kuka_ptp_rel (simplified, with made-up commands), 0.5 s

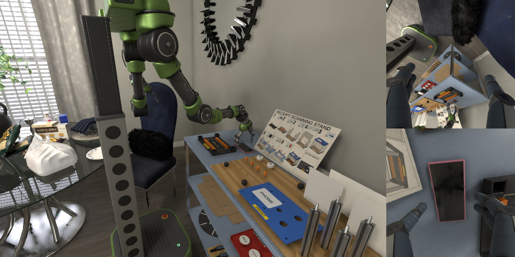R joints -16 30 58 -20 -53 -147, 686 -82 48, -2 0 -100, -98 18 2, 90, tips 0 -55 145, 12 52 147, -12 52 147. L joints 81 9 123 45 -109 159, 242 562 253, 16 -29 -94, 88 48 0, 126, tips 0 75 145, 12 -74 147, -12 -74 147. Torso joints 691. Base. Camera -157 -971 582, 43 84 -34, 89 -46 -2

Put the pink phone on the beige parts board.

R: PTP_REL {A1 0.03, A2 -0.02, A3 -0.32, A4 -0.06, A5 0.32, A6 0.11}
